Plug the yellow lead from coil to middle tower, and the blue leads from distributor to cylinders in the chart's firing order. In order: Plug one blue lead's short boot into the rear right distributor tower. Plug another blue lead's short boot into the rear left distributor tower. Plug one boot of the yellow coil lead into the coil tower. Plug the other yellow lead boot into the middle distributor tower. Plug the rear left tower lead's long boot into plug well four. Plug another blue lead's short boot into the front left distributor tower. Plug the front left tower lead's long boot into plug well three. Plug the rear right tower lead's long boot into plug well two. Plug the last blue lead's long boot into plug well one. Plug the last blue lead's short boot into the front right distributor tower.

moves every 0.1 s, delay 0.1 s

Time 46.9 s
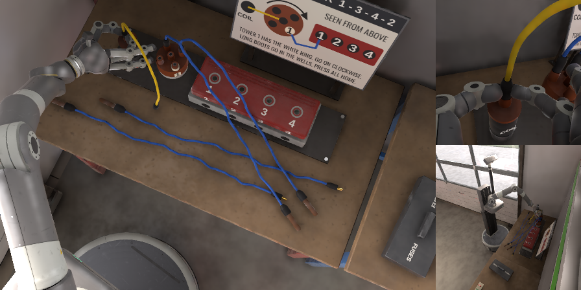C577 R434836411568531567571497429009t500480657i530595676m500512661r470595676e398740302

R500504499t500498500m500501500
R500501500t500497500m500502500
R501499500t500497500m500503499
Rt500492501i500509496m500510499r500509496
Rt500492502i500517491r500519490
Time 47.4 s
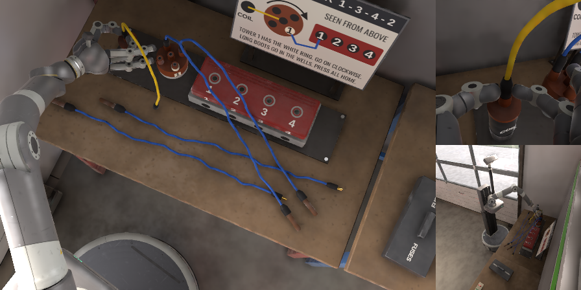C577 R434836411568531567571497429017t500476657i530595676m500516661r470595676e398740302

Rt500495501i500520488m500506499r500519489
R498500499t500501500i500519487r500514490
R492499496t500504500i500513490r500510492
R486497491t500504500i500508493r500510492
R482496487i500503497
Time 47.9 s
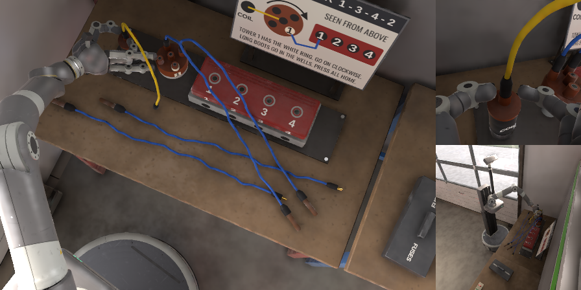C577 R433836410568531567571497429028t500472658i530621660m500523660r470617663e398739302

R481496483500501500500i500505496
R483500475498503502500r500501499
R487506467497506504500
R499513463496511506500i500501499e501493496
R512522462495516508500r500502498
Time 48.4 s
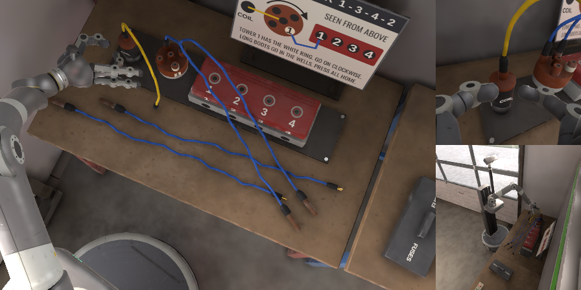C577 R424836398569535563568497427026t500474658i530624657m500524660r470623658e393733297

R519526463495518508500
R518526463495517508500
R518526463495517508500
R521526464495518507500
R520525469495517507500
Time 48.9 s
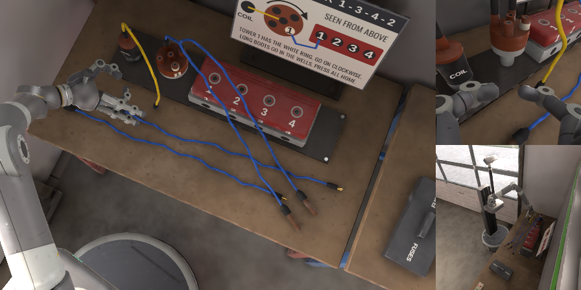C577 R434851375579551534540498409026t500474658i530624657m500524660r470623659e398734299

R518523475495514507500
R516517485496510504500
R513511494498507502500
R506506499
R502502500
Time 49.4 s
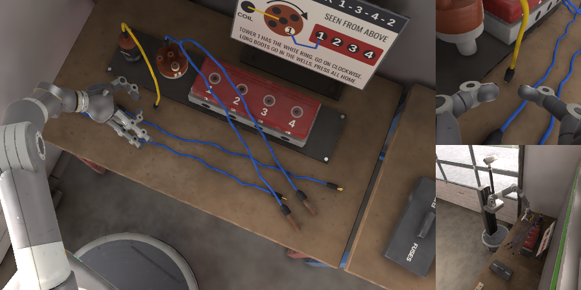C577 R443861366580559514522494403026t500474658i530624657m500524660r470623659e403738302

hold
hold
R507504501t500499500m500501500
R513509502
R518512502
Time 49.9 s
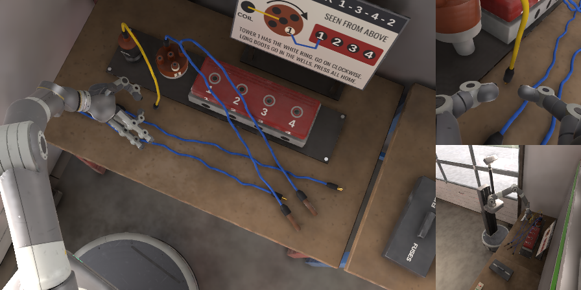C577 R444862366580559514522494403026t500474658i530624657m500524660r470623659e403739303

R518513501t500499500m500501500
R516512501
R513510502
R509507501
R506505500
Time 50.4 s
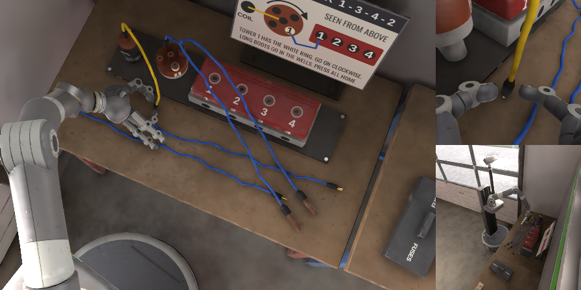C577 R453869367580559514521494403029t500473658i530624657m500525660r470623659e407744306

R504502500
hold
R500500500
hold
Rt500505500m500496500r500502498
Rm500495500
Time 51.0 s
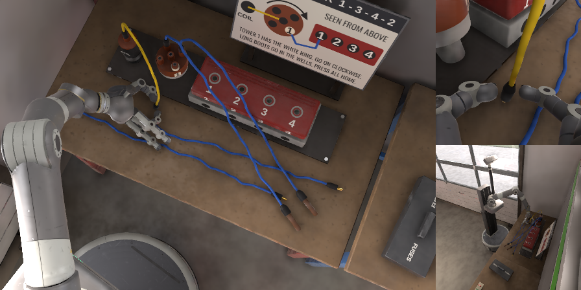C577 R455870367580559514522494403027t500474658i530624657m500524660r470623659e408745306

Rt500505500m500495500
Rt500503500m500495500
Rt500503500m500495500
Rt500503500m500495500
Rt500500499m500498500
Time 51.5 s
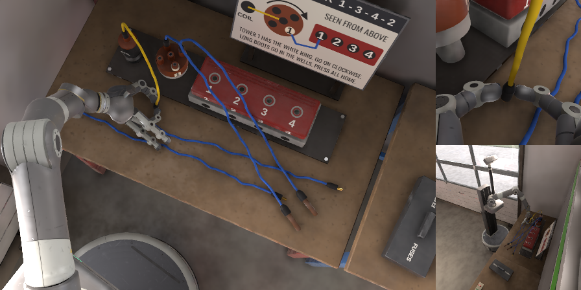C577 R454870367580559514522494403015t500479658i530624657m500517661r470622659e408745306

Rt500505497i500497502m500489495r500500499
Rt500512493i500494505m500479488r500497502
Rt500517490i500493506m500473482r500494505
Rt500517490i500492506m500474483r500492506
R501501500501500500500t500517491i500492506r500492506
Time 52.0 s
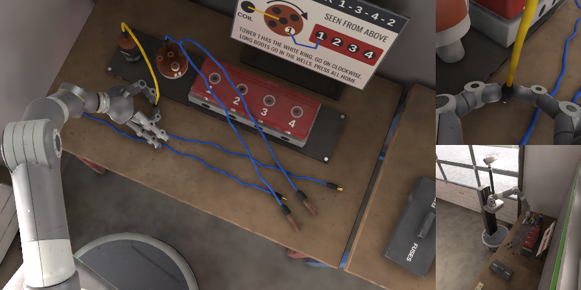C577 R454869367580559514522493403011t500480657i530617663m500514659r470617664e408745306

Ri500492506r500492506
R500501501i500492505
Rt500517491i500492505r500494504
R500501502i500492505
R501494502i500492505
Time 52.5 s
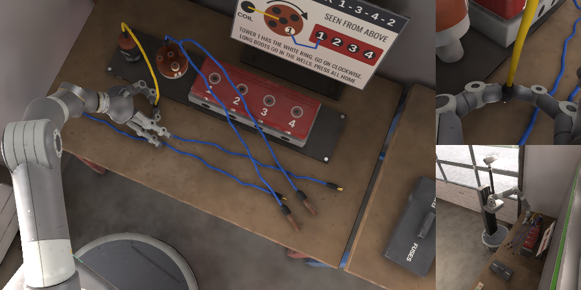C577 R454869367580559513521492403010t500481657i530605672m500514659r470612667e408745306

R501485502
R501476502503498499500
R501469502503496498500
R503462507503492496500e501471486
R505456515504487494500
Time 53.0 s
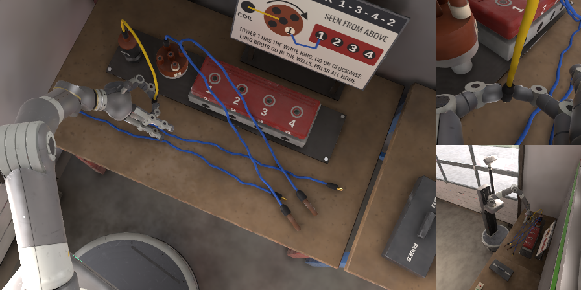C577 R455857368580557519526496404010t500481657i530599675m500514659r470604673e408737302

R507456519504482493500
R506458521503480492500
R504461522503479492500
R501464521503478493500
R504469520503479494500
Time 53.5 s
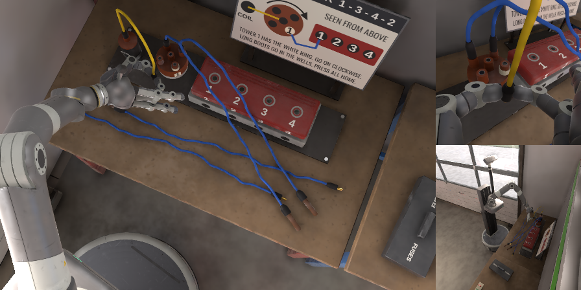C577 R457832382572543554562496421010t500481657i530599675m500514659r470603673e410718291

R510473520504481495500
R517479521503482496500
R520486521502483497500
R520495521501484498500
R517505520500485499500
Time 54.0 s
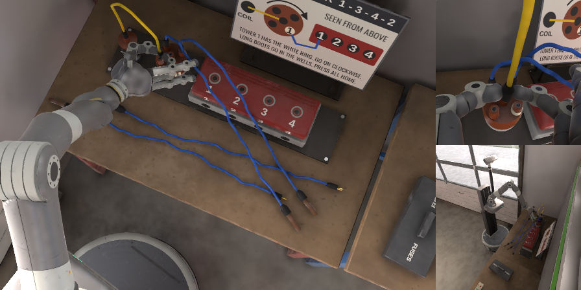C577 R463822393555536575582494443010t500481657i530599675m500514659r470603673e418714288

R512513514499489500500
R506516506498495501500
R501511501
R499504500500499500500
hold
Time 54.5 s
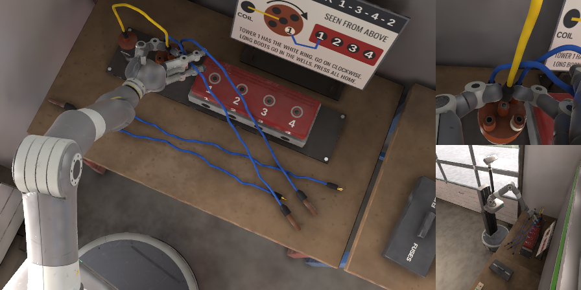C577 R467827398545537581589492455010t500481657i530599675m500514659r470603673e426718291

R501500500
hold
hold
hold
hold
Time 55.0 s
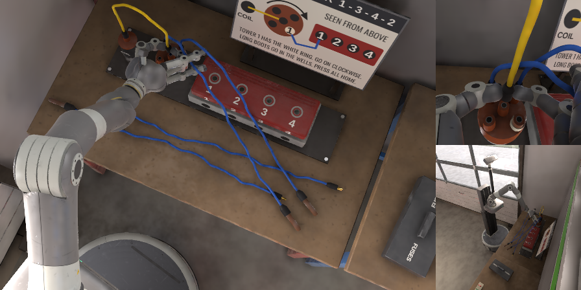C577 R467828398545537581589492455010t500481657i530599675m500514659r470603673e427718291

R500505500497500501500
R499510501494500502500
R500509501496500502500
R500506501
R501505501
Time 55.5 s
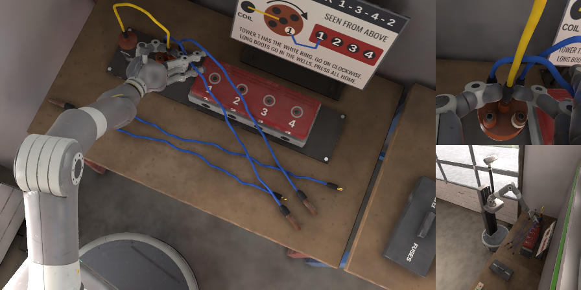C577 R467831398544543579589492455010t500481657i530599675m500514659r470603673e427718291

R502506502
R501507501
R500507500
R500506499
hold
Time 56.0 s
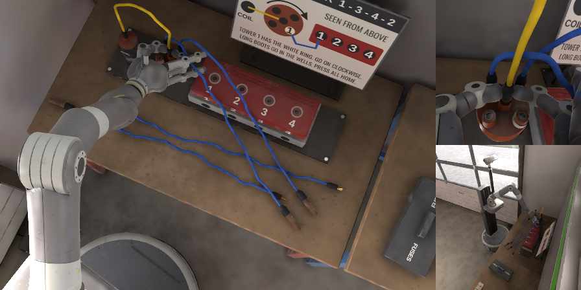C577 R467834399544542579589492455010t500481657i530599675m500514659r470603673e427720293

hold
hold
hold
hold
R500507500
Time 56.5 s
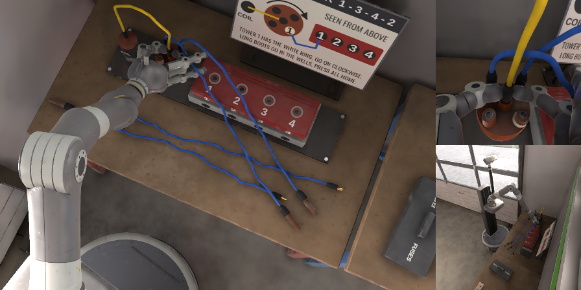C577 R467834399544543579589492455010t500481657i530599675m500514659r470603673e427721293

R501513500499500501500
R500517500
R500519499499501502500
R500516499
R500515499
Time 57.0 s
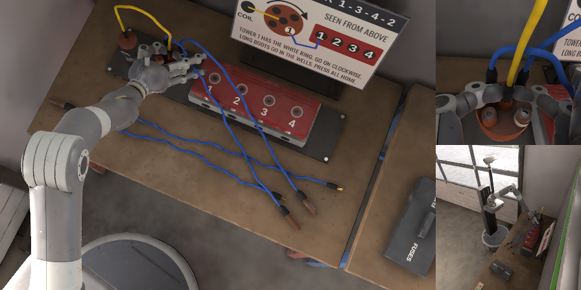C577 R467836399543543579589493455010t500481656i530599675m500515659r470603673e428722294

R500511499
R500507499
R500503499
R500500499
R500500500
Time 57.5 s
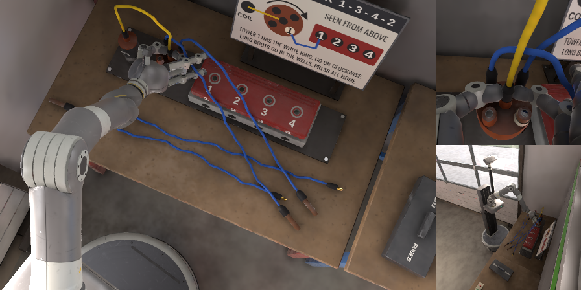C577 R467836399543544579589493455010t500481657i530599675m500515659r470603673e428722294

R501500500
hold
hold
R500499500
R500498500
hold
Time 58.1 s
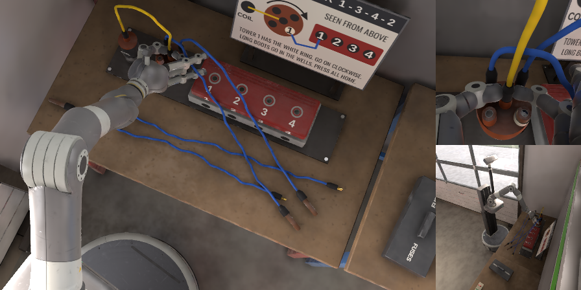C577 R467836399543544579589493455010t500481657i530599675m500515659r470603673e428721293

hold
R500502500t500515492i500503498m500476485r500503498
R500505500t500507496i500512493m500488493r500508494
R500502500t500497500i500519487m500503499r500515489
R501499500t500494501i500517489m500508501r500516489
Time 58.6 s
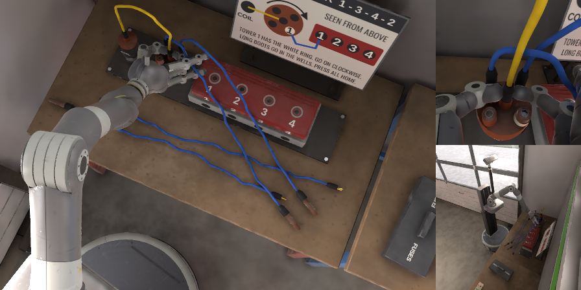C577 R467836399543544579589493455012t500480657i530610669m500516659r470606672e428722294

Rt500493501i500513490m500509501
Ri500509492
Rt500497501m500502501r500505496
R499500500r500505496
Rm500499500r500505496
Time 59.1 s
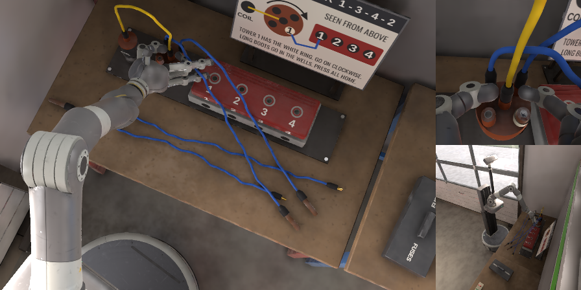C577 R467836399543544579589493455026t500474658i530624657m500524660r470619662e428721293

Rr500505496
Rr500504496
R497499496r500503497
R491497489
R486496483t500501500
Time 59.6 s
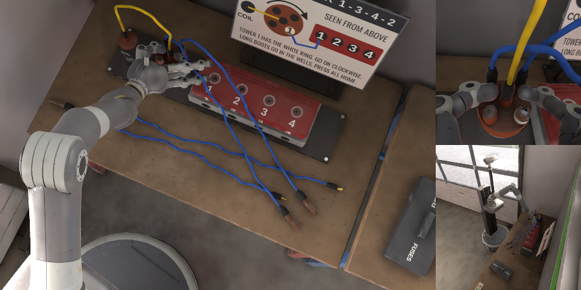C577 R466835398543544579589493455026t500474658i530624657m500523660r470624658e428721293

R485495479
R484495473
R482493464
R487495461496497499500
R499500464490492499500
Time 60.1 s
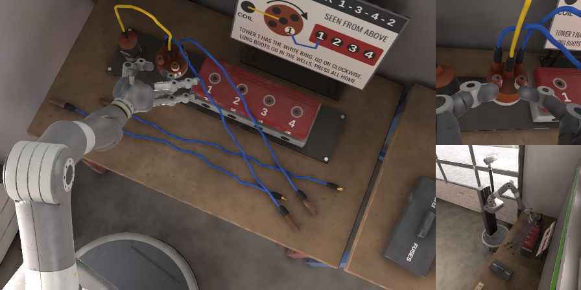C577 R457832379542545578590492457026t500474658i530624657m500523660r470624657e424711285

R515507465485490499500
R529512465482492499500
R535515465482494499500
R536517466482495499500
R537517466482495499500
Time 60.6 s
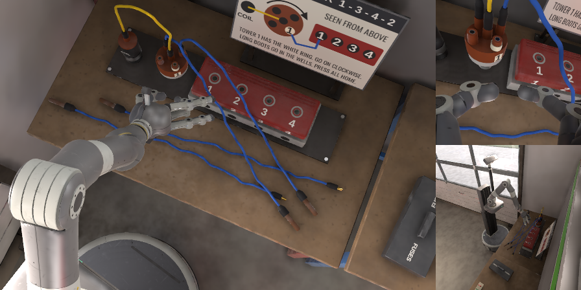C577 R472839360534567566594478475026t500474658i530624657m500523660r470624657e434704275

R537516465482495498500
R537515465483495496500
R535515466483495496500
R535515465482495496500
R536513464482495496500
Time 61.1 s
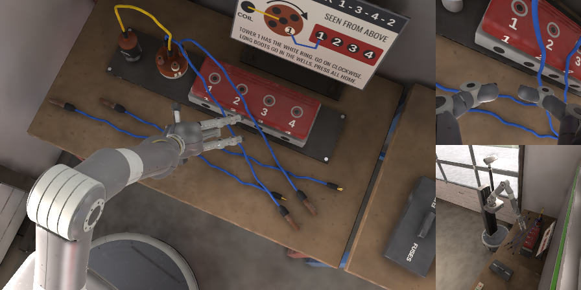C577 R491848343534581548594466492026t500474658i530624657m500523660r470624657e440703273

R536511465482495496500
R536511465482494495500
R536510465483493496500
R536509464484493497500
R538507463484493497500
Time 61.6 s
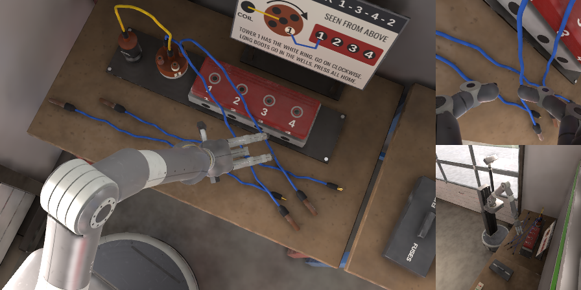C577 R511854324537590524590459516026t500474658i530624657m500523660r470624657e445707276

R536506464485492499500
R536504464485491501500
R538503463486490502500
R538501463486490504500e537506479
R538500464486490506500e539507476
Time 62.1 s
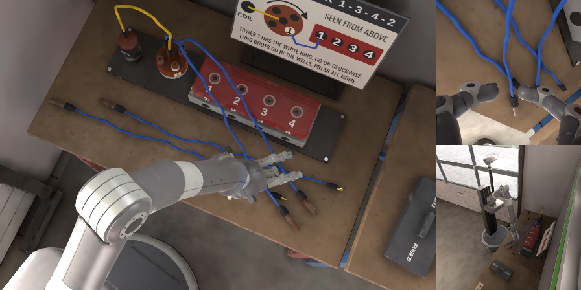C577 R535857301533594502584469546026t500474658i530624657m500523660r470624657e462711270

R536500466487490507500
R531503471487490508500
R522506481490492507500
R511509492494495504500
R503508497497498502500
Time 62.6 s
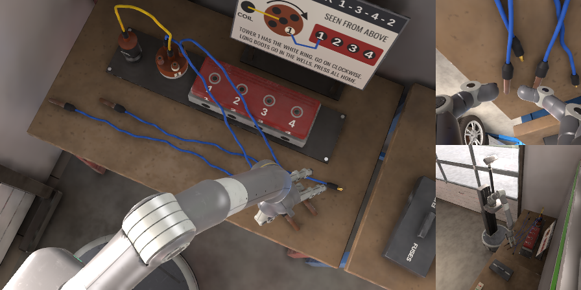C577 R549859288523596487577490562026t500474658i530624657m500523660r470624657e477717264

R500503500
hold
hold
R500501500t500499500m500501500
R501509501499500498500t500495500m500505500
R502517501498500496500
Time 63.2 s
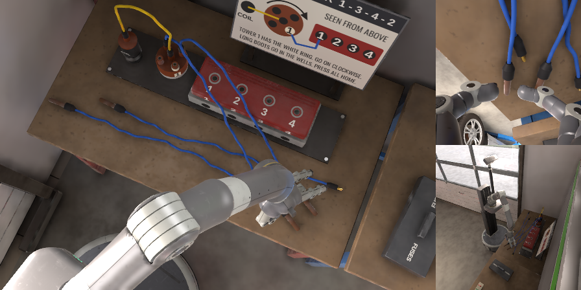C577 R549860288522596486577492563026t500474658i530624657m500523660r470624657e478719265

R503522501498501496500
R502523500498501497500
R502520499
R502515500
R501511499
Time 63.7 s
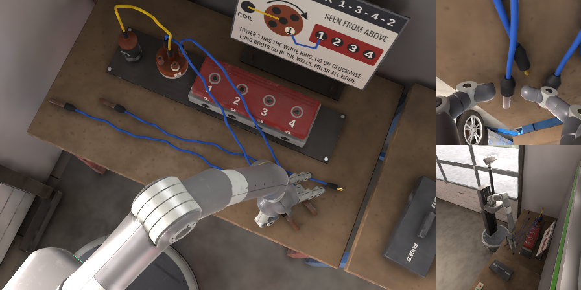C577 R551872288527595483577490563035t500470658i530624657m500528660r470624657e479727273

R500508499
R500504501
R501504501
hold
Rt500499502
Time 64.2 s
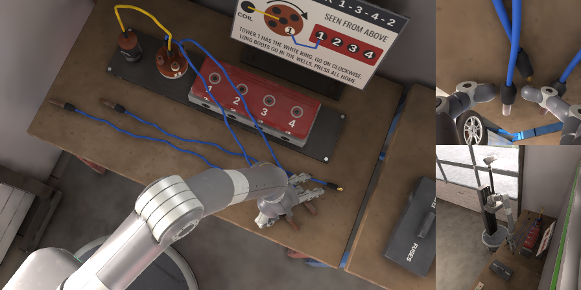C577 R551874288527595482577490563035t500470657i530624657m500528660r470624657e480730274

Rt500505502m500496500
Rm500495500
Rt500504501m500495500
Rt500502501m500495500
Rt500502501m500495500
Rm500495500
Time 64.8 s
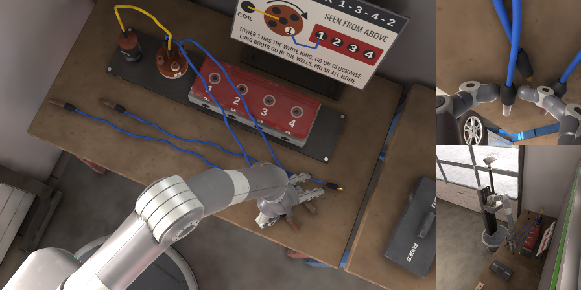C577 R551874288527595482577490563025t500474657i530624657m500523660r470624657e480730274

Rt500502501m500495500
Rt500498501m500499499
Rt500505498i500498502m500489494r500497503
Rt500512495i500496504m500479488r500493506
Rt500517493i500493506m500473484r500493506
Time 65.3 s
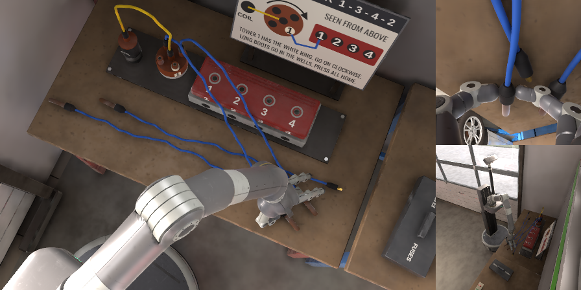C577 R551875288527595482577490563020t500475656i530624657m500518660r470624657e480730274

Ri500492506r500492506
Rt500515494i500492506m500475485r500492506
Rt500515494r500492506
Rt500515494i500492506m500476485r500492505
R499500499m500476485r500492505
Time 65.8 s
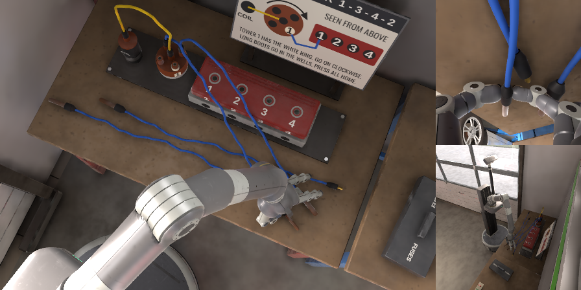C577 R551875289528595483577488563010t500480655i530621660m500513658r470611668e480730274

R499492499t500515493m500475484r500493504
R499483499500500501500i500492506m500474484r500492504
R500479503504502501500t500514494i500492505m500476485
R500479508509504501500t500511495i500492505m500480488r500494503
R500479517514505502500t500513494i500492505m500477486r500494503
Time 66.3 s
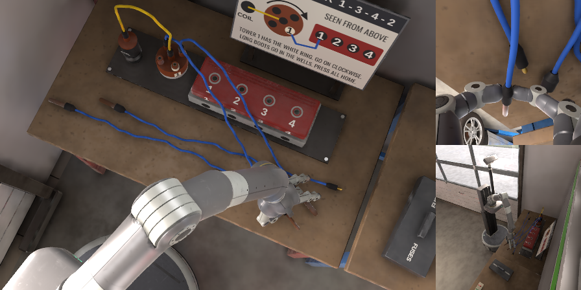C577 R551869289527595486578487561009t500481656i530612666m500514659r470600674e479725271

R500479524519507503500t500511495i500493504m500479488r500494502
R501478530522508503500t500513494i500493504m500477485r500497501
R502477534522509504500t500514493i500494504m500474483
R502476536522510505500t500515492i500495503m500473482
R502475537523510505500i500494503
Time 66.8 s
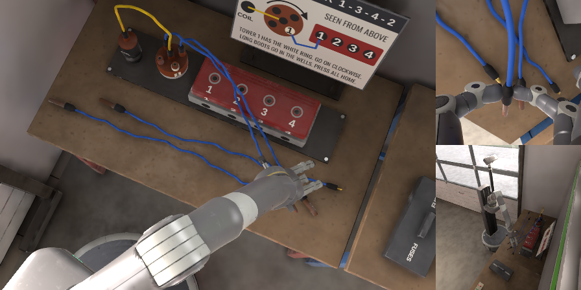C577 R551856306521596518587473541010t500481656i530601673m500514660r470594676e485716250

R503474537523510505500i500494503
R505473537523509505500i500496502
R506473537523509505500
R507473536523509506500
R509471537523510507500
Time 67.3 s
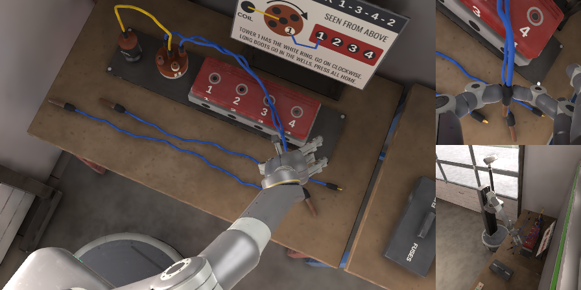C577 R552841327518584552595472512009t500481656i530595676m500514660r470594676e494719232

R511471537523510507500
R512474537523509507500
R512478536523508506500
R510485531522507504500
R508491527521506503500
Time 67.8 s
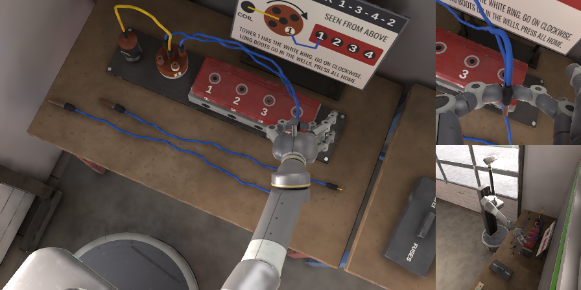C577 R557828346518563576598485489009t500481656i530595676m500514660r470594676e504731220

R506495524519505502500
R505500521518505502500
R504505517516505502500
R503510509510504502500
R500512504505502501500
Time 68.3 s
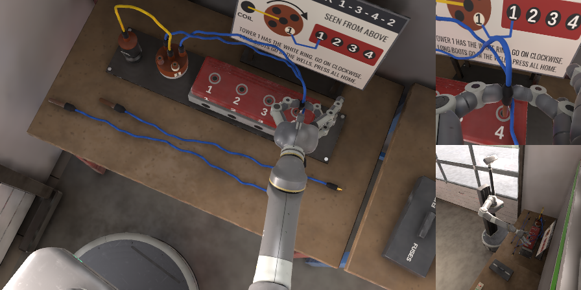C577 R560826359524536590597498475009t500481656i530595676m500514660r470594676e516769208

R498507502
hold
hold
hold
R501505502501501501500
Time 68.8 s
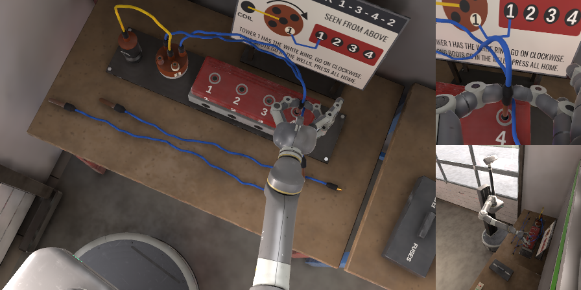C577 R560829360525534591597499474009t500481656i530595676m500514660r470594676e516773207

R502510503501501502500
R501512503
R500511501500500501500
R499511500
R499510500
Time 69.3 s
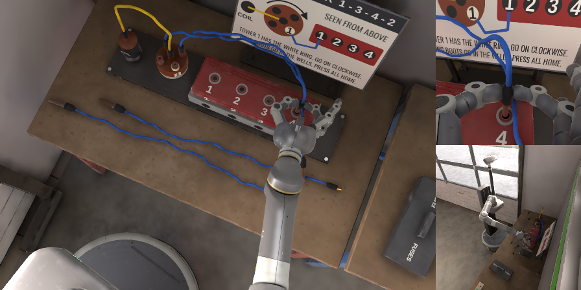C577 R560834360525534591596501473010t500481656i530595676m500514660r470594676e516779208

R500506501
hold
hold
hold
R499506500
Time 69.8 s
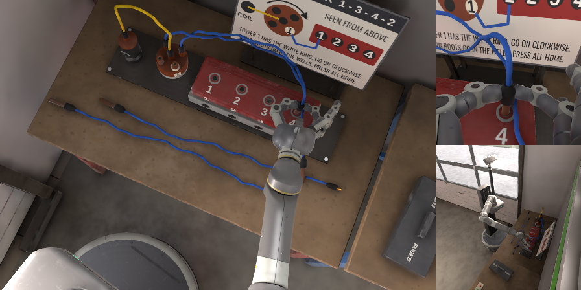C577 R560836360525534591596501473011t500481656i530595676m500515661r470594676e516780208

R499511500
R500514501
R500514501
R499517501m500470480
R500519500
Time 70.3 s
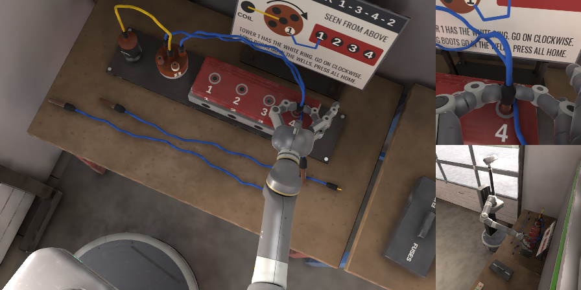C577 R560841360525534591596501473013t500480656i530595676m500517661r470594676e516786209

R500522501
R500520501501500500500
R500519501
R500519501
R500519501
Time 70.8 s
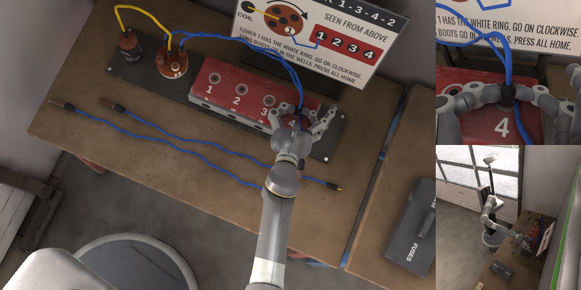C577 R560847360525533591596500474015t500479656i530595676m500517661r470594676e515792209

hold
R500510501
R500506501
R500502501
R500499501
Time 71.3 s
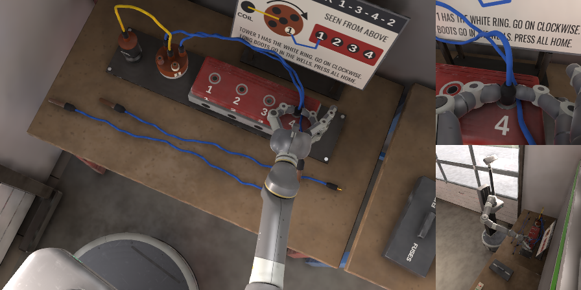C577 R560847360525533591596500474016t500479656i530595676m500518661r470594676e516791208

R500498501
hold
hold
hold
hold
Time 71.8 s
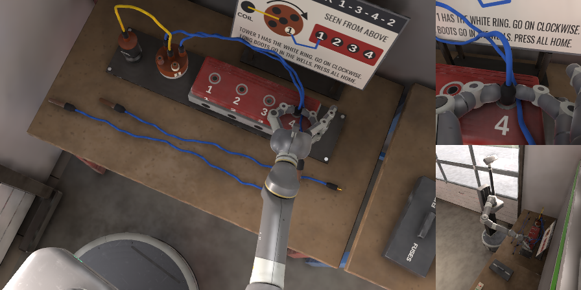C577 R560847360525533591596501474016t500479657i530595676m500518661r470594676e516791208

R500503501t500517492i500501500m500470481r500501499
R500506501t500510495i500510495m500481488r500511495
R500503501t500500499i500520489m500498496r500517491
R500500501t500494502i500522487m500508499r500522487
Rt500493502i500518488m500508499r500519487
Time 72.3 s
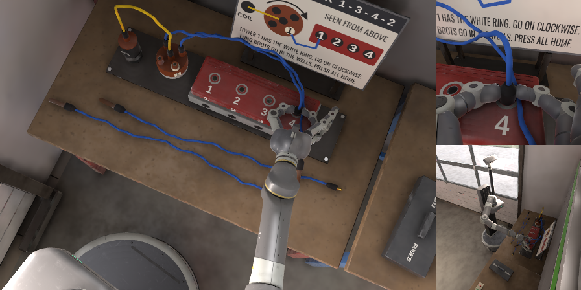C577 R560847360525533591596501474018t500478656i530604672m500519661r470604672e516792208

R501499500t500493502i500512490m500508500r500514489
Rt500497500m500506500
Rt500499500i500505496m500504500
Rr500504496
hold
